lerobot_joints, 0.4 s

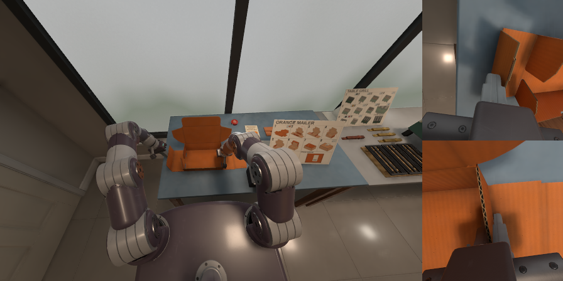R joints -8 36 75 44 -36 3 41, 516 -130 19, 38 2 -92, 5 -100 0, 6. L joints 15 62 19 65 30 45 -41, 521 236 66, -2 -36 -93, -3 -93 37, 0. Torso joints 771. Base. Camera 12 -5 859, 60 -6 -80, -9 -100 0
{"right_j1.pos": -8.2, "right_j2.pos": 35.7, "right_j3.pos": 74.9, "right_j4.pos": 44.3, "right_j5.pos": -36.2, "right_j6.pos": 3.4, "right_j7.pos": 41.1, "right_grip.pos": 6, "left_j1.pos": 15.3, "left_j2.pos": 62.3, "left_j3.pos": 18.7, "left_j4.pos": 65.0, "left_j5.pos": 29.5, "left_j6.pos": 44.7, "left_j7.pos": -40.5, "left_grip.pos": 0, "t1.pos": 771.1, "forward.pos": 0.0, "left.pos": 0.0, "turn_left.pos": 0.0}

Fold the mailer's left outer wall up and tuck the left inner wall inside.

{"right_j1.pos": -8.1, "right_j2.pos": 38.4, "right_j3.pos": 75.6, "right_j4.pos": 41.4, "right_j5.pos": -36.5, "right_j6.pos": 3.4, "right_j7.pos": 41.5, "right_grip.pos": 0, "left_j1.pos": 13.1, "left_j2.pos": 68.2, "left_j3.pos": 19.0, "left_j4.pos": 61.5, "left_j5.pos": 27.3, "left_j6.pos": 39.7, "left_j7.pos": -37.7, "left_grip.pos": 0, "t1.pos": 770.0, "forward.pos": 0.0, "left.pos": 0.1, "turn_left.pos": 0.0}
